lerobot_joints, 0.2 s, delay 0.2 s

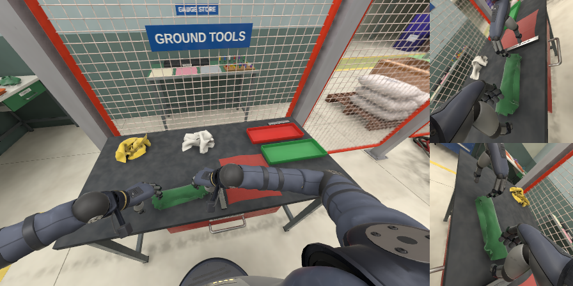R joints 41 40 -70 126 30 -68 29, 417 -54 913, 8 -6 -99, 68 73 1, 52, tips 15 13 124, 21 81 125, 4 80 125, -13 81 121, -27 83 109. L joints 54 64 -82 128 45 -45 19, 414 161 914, 9 5 -100, -60 80 -1, 52, tips 15 -13 124, 21 -80 125, 4 -80 125, -12 -81 122, -28 -83 109. Torso joints 765. Base. Head -15 45. Camera 129 -21 1479, 68 -18 -71, -26 -97 0
{"right_j1.pos": 41.4, "right_j2.pos": 40.2, "right_j3.pos": -69.6, "right_j4.pos": 125.6, "right_j5.pos": 29.9, "right_j6.pos": -68.0, "right_j7.pos": 29.5, "right_grip.pos": 54, "right_thumb_x.pos": 15.0, "right_thumb_y.pos": 13.3, "right_thumb_z.pos": 124.3, "right_index_x.pos": 21.2, "right_index_y.pos": 80.6, "right_index_z.pos": 125.5, "right_middle_x.pos": 3.9, "right_middle_y.pos": 80.3, "right_middle_z.pos": 125.5, "right_ring_x.pos": -12.6, "right_ring_y.pos": 80.5, "right_ring_z.pos": 121.5, "right_little_x.pos": -27.5, "right_little_y.pos": 82.8, "right_little_z.pos": 109.3, "left_j1.pos": 53.8, "left_j2.pos": 63.8, "left_j3.pos": -82.5, "left_j4.pos": 127.7, "left_j5.pos": 44.7, "left_j6.pos": -44.9, "left_j7.pos": 19.1, "left_grip.pos": 54, "left_thumb_x.pos": 15.1, "left_thumb_y.pos": -13.4, "left_thumb_z.pos": 124.3, "left_index_x.pos": 21.0, "left_index_y.pos": -80.1, "left_index_z.pos": 125.3, "left_middle_x.pos": 3.8, "left_middle_y.pos": -80.5, "left_middle_z.pos": 125.2, "left_ring_x.pos": -12.3, "left_ring_y.pos": -80.6, "left_ring_z.pos": 121.5, "left_little_x.pos": -27.7, "left_little_y.pos": -82.9, "left_little_z.pos": 109.3, "t1.pos": 765.2, "forward.pos": 0.0, "left.pos": 0.0, "turn_left.pos": 0.0, "pan.pos": -14.9, "tilt.pos": 45.0}

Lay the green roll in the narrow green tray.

{"right_j1.pos": 39.6, "right_j2.pos": 36.9, "right_j3.pos": -66.2, "right_j4.pos": 123.7, "right_j5.pos": 25.5, "right_j6.pos": -75.4, "right_j7.pos": 40.9, "right_grip.pos": 54, "right_thumb_x.pos": 15.1, "right_thumb_y.pos": 13.2, "right_thumb_z.pos": 124.3, "right_index_x.pos": 21.3, "right_index_y.pos": 80.6, "right_index_z.pos": 125.5, "right_middle_x.pos": 3.9, "right_middle_y.pos": 80.8, "right_middle_z.pos": 125.4, "right_ring_x.pos": -12.6, "right_ring_y.pos": 80.7, "right_ring_z.pos": 121.5, "right_little_x.pos": -27.5, "right_little_y.pos": 83.0, "right_little_z.pos": 109.3, "left_j1.pos": 50.6, "left_j2.pos": 60.2, "left_j3.pos": -77.9, "left_j4.pos": 126.8, "left_j5.pos": 36.5, "left_j6.pos": -53.5, "left_j7.pos": 38.0, "left_grip.pos": 54, "left_thumb_x.pos": 15.1, "left_thumb_y.pos": -13.3, "left_thumb_z.pos": 124.3, "left_index_x.pos": 21.0, "left_index_y.pos": -80.2, "left_index_z.pos": 125.3, "left_middle_x.pos": 3.8, "left_middle_y.pos": -79.9, "left_middle_z.pos": 125.1, "left_ring_x.pos": -12.3, "left_ring_y.pos": -80.8, "left_ring_z.pos": 121.5, "left_little_x.pos": -27.6, "left_little_y.pos": -83.0, "left_little_z.pos": 109.3, "t1.pos": 765.2, "forward.pos": 0.0, "left.pos": 0.0, "turn_left.pos": 0.0, "pan.pos": -14.8, "tilt.pos": 45.1}
